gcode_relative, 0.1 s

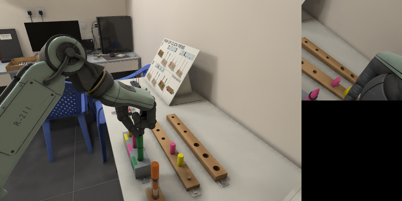R 368 389 150, 8 4 -100, 92 39 8, 0, tips 19 47 148, 22 62 150, 8 53 84, -13 48 75. Camera 435 -18 450, -7 89 -45, 100 7 -2

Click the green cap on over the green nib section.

G91 G1 X0.2 Y-0.1 Z4.7 A0.0 B0.0 C0.0 S0.2
M100 (index) 0.1 -1.0 -0.6
M100 (middle) -0.3 0.1 -2.2
M100 (ring) 0.0 0.0 -1.8
